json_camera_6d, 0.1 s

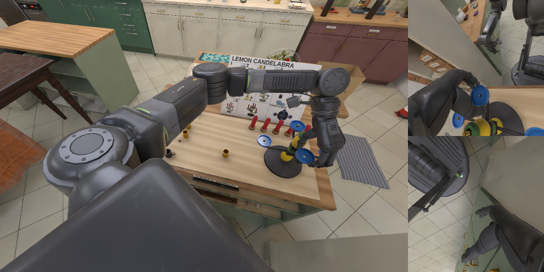R 247 626 429, -47 88 -5, 42 27 87, 96, tips 15 -12 123, 24 105 124, 6 106 125, -10 40 66, -21 39 60. L 333 61 486, 0 60 80, -27 -77 57, 49, tips 16 -14 124, 24 -78 125, 6 -77 125, -10 -43 56, -22 -42 51. Base. Head 44 53. Camera 1453, 0 -60 -80
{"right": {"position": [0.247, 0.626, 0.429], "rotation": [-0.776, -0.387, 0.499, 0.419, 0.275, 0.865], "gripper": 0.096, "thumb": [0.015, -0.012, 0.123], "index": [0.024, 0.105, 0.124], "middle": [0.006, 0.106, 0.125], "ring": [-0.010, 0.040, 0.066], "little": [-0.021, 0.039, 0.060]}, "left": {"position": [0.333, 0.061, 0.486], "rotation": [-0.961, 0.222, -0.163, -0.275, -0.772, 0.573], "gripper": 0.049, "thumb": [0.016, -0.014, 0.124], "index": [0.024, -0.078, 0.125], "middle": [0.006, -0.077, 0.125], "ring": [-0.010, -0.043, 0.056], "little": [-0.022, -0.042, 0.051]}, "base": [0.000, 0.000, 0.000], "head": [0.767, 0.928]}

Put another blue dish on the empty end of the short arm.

{"right": {"position": [0.247, 0.626, 0.429], "rotation": [-0.776, -0.386, 0.499, 0.420, 0.275, 0.865], "gripper": 0.096, "thumb": [0.015, -0.012, 0.123], "index": [0.023, 0.106, 0.124], "middle": [0.006, 0.106, 0.125], "ring": [-0.010, 0.040, 0.066], "little": [-0.022, 0.039, 0.061]}, "left": {"position": [0.334, 0.067, 0.493], "rotation": [-0.961, 0.222, -0.162, -0.275, -0.771, 0.574], "gripper": 0.034, "thumb": [0.018, -0.034, 0.121], "index": [0.023, -0.067, 0.124], "middle": [0.006, -0.067, 0.123], "ring": [-0.010, -0.043, 0.055], "little": [-0.022, -0.042, 0.051]}, "base": [0.000, 0.000, 0.000], "head": [0.766, 0.928]}
